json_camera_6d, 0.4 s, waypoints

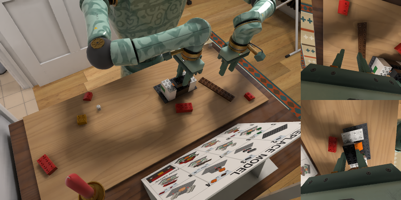R 122 -80 770, -9 59 80, -49 -72 48, 30. L 307 -120 812, 0 57 82, -88 40 -27, 39. Base. Camera 1470, 0 -57 -82
{"right": {"position": [0.122, -0.080, 0.770], "rotation": [-0.866, 0.351, -0.355, -0.492, -0.724, 0.484], "gripper": 0.030}, "left": {"position": [0.307, -0.120, 0.812], "rotation": [0.483, 0.720, -0.498, -0.876, 0.398, -0.274], "gripper": 0.039}, "base": [0.000, 0.000, 0.000]}

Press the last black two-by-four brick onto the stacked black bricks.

{"right": {"position": [0.124, -0.077, 0.776], "rotation": [-0.866, 0.352, -0.354, -0.492, -0.724, 0.484], "gripper": 0.000}, "left": {"position": [0.307, -0.120, 0.812], "rotation": [0.483, 0.720, -0.499, -0.876, 0.399, -0.273], "gripper": 0.039}, "base": [0.000, 0.000, 0.000]}
